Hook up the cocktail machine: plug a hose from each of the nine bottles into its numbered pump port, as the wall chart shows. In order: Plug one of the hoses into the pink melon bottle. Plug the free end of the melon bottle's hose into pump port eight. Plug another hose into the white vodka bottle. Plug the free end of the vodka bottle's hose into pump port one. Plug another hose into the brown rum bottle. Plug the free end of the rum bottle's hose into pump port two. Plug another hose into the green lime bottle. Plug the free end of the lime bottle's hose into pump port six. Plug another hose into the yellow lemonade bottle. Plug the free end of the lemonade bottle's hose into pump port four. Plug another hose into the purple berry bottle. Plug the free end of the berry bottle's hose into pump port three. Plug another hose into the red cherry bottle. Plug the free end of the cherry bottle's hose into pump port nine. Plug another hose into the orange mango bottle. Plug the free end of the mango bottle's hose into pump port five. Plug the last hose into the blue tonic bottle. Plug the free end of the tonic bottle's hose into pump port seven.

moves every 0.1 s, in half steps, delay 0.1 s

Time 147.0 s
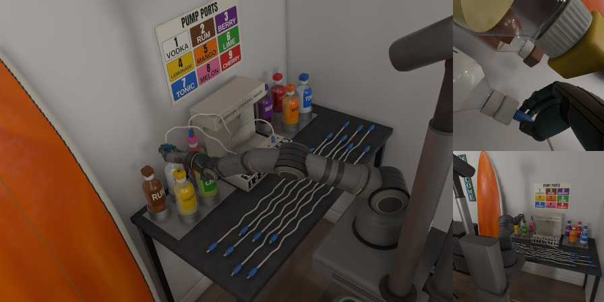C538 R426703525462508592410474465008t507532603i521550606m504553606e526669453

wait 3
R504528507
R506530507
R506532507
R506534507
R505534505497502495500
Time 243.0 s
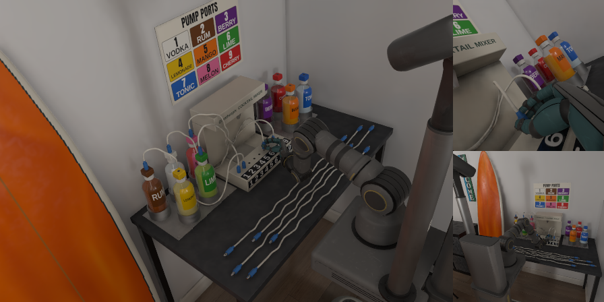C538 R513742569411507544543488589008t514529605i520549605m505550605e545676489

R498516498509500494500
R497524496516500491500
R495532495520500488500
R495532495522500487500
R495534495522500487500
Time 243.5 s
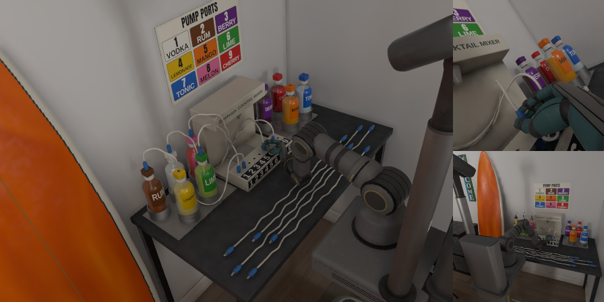C538 R512744568411507545543477587008t517531604i521551606m505550606e544681489

R495530495t497519492i497487495
R495522497t498519492i497487495
R495520497501500496500
hold
hold
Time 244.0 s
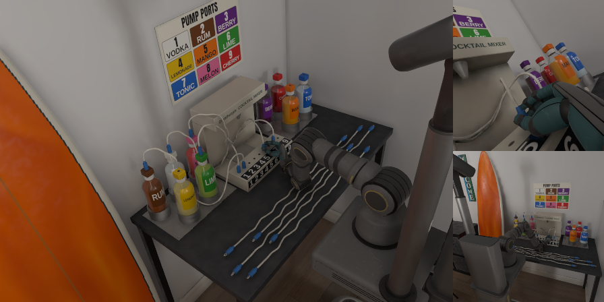C538 R512746568411506546542469585007t519533604i522554607m505552606e543685489

R498516498
hold
R498508500488500502500
R500502502479500506500
R501494504473498509500
R501490506472498512500
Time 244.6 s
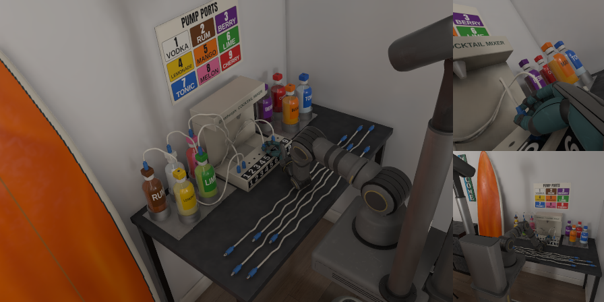C538 R512746568411507546543475587007t518533604i522553606m505552606e544682489

R501490504478498511500i496487495
R501490504485500507500t499514494i498491497m500491496
Rt501506498i500498500m500497499
Rt502501500i501502501m500501500
Rt502501499i501503500m500502500
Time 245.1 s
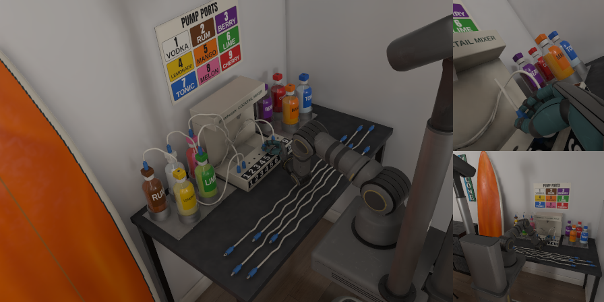C538 R512745568411508545543486589010t516530605i521552606m505552606e545678489

Rt502500500i500503500m500502500
Rt502499500i500504500m500503500
Rt500495500i500505500m500505500
Rt498494499i499503499m500503499
Rt496495499i499501499m500501499
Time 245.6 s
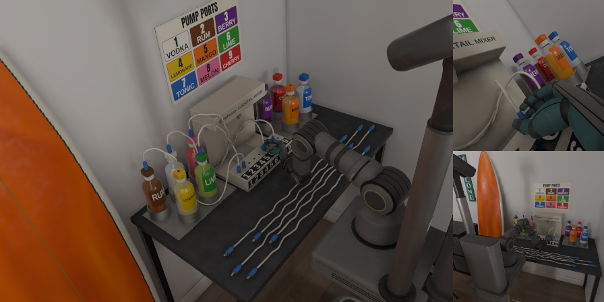C538 R512744569411507545543486589019t517525604i521557606m505557606e545678489

Rt497497500
Rt498499501i500499500
Rt499500501i500499500
R502500500t499499500i500501500m500501500
R505498497
R517494493e497492495
R541486480
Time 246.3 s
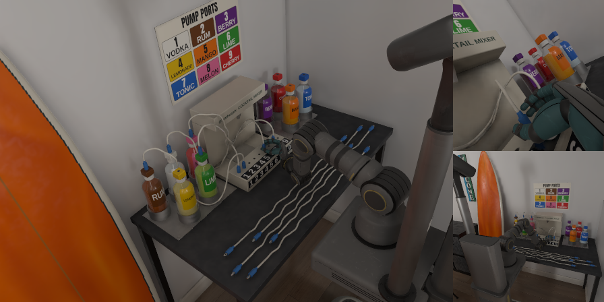C538 R513744568411507545543486589023t513522604i520558605m505558605e545677489

R569480466
R598470450
R616464438
R620464419499504496500e517448493
R608472399500508490500e507452484
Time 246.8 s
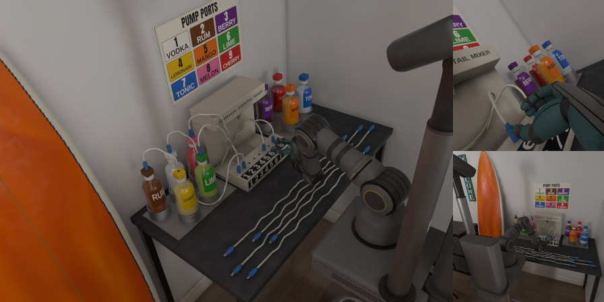C538 R527740561411508545544486589024t513521604i520558605m505558605e547670489

R555500377500516478500e481462467
R496530358499522464500e454478446
R442554346499524453500
R412564338497522445500
R401560334496516442500
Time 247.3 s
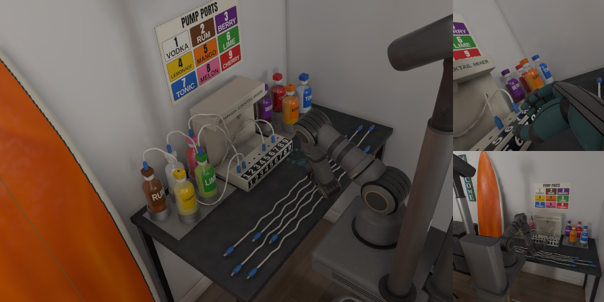C538 R533743538419523554550478584024t513521604i520558605m505558605e540665479

R397550333494508438500
R397538331491498436500
R397526333491490435500
R399512335489480435500
R399500341487470433500
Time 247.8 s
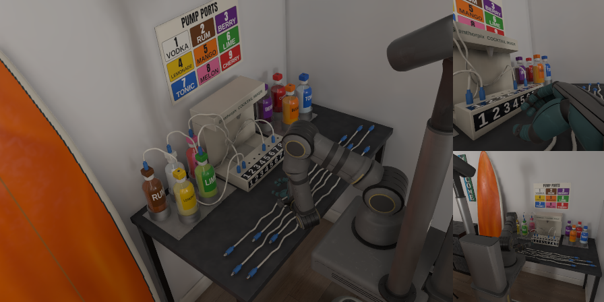C538 R515752506437554556540462583024t513521604i520558605m505558605e532660462

R400486351485460434500
R402478361483452434500
R405470372481444436500
R405464383479438439500
R408460396478432441500
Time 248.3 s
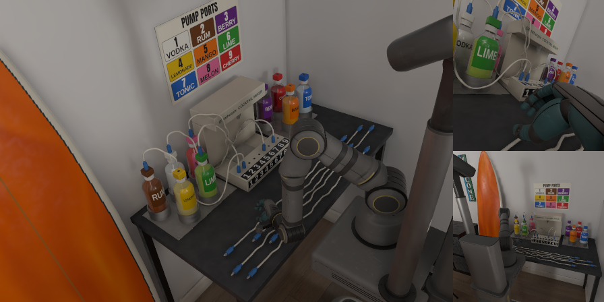C538 R497750478454582534500462592024t513521604i520558605m505558605e539646451

R410458408476428444500
R413460424477424447500
R418466435476424452500
R427480452478426460500
R438496466479434466500
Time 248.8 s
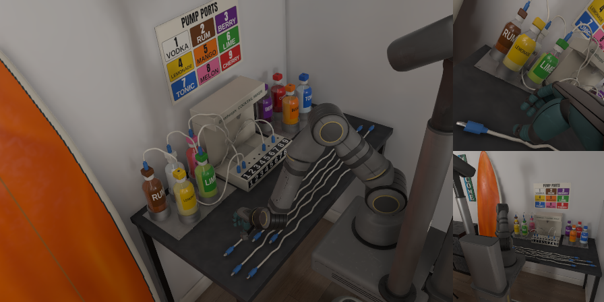C538 R481744461478598505448484584024t513521604i520558605m505558605e549637449

R457510480485450475500
R476516491489466484500
R489514496
hold
hold
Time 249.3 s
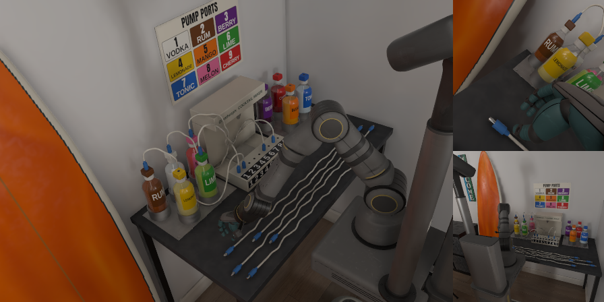C538 R475746457493599492426500567024t513521604i520558605m505558605e548638452

hold
hold
R500512502
R500526502
R500546502
R500562502
